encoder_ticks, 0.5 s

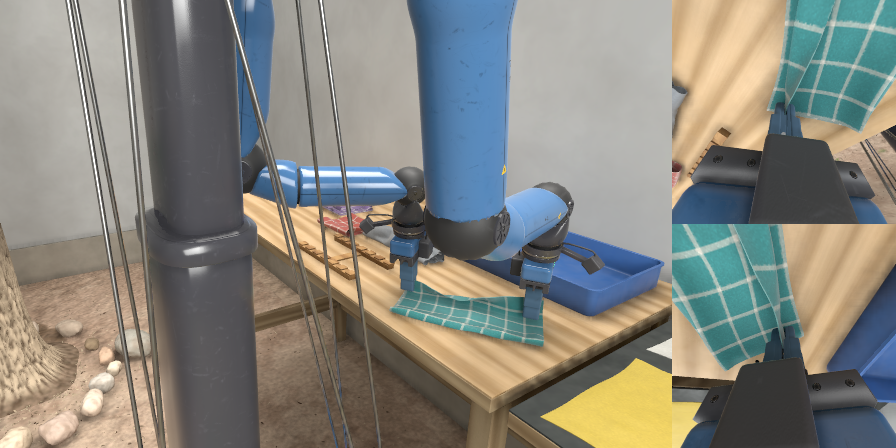R joints -16 6 82 2 -79 -104, 483 -87 23, 14 8 -99, 85 50 16, 6. L joints -24 -13 102 -8 -83 -36, 359 125 23, 14 8 -99, -85 -49 -16, 2. Torso joints 786. Base. Camera -290 -582 478, 52 79 -32, 84 -54 1
1861,2112,2985,2074,1149,864,6,1777,1899,3205,1960,1101,1643,2,786,0,0,2048

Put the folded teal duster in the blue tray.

1859,2120,2970,2073,1153,866,38,1782,1904,3197,1960,1104,1638,9,786,0,0,2048
